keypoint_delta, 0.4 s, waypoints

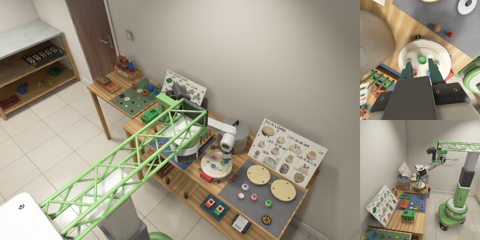R 247 1368 1001, 6 98 19, -1 19 -98, 43. Base. Camera 2305, -3 71 71, 100 4 0

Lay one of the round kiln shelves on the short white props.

R556496420532442595513516522 B500500500
